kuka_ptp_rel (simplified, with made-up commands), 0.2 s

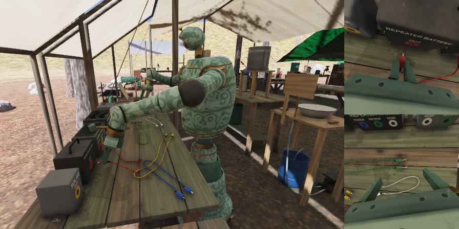R joints 22 72 -8 137 105 -107 68, 396 -324 182, 37 11 -92, 24 -97 -2, 110. L joints 92 56 -105 89 88 -61 57, 582 358 68, 39 0 -92, -1 -100 0, 12. Torso joints 340. Base. Camera 427 1017 447, -19 -94 -29, -98 20 -1

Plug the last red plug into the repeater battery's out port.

L: PTP_REL {A1 -1.33, A2 -3.73, A3 0.32, A4 -3.94, A5 -0.15, A6 0.89, A7 -0.13}
L: GRIP(0.4)
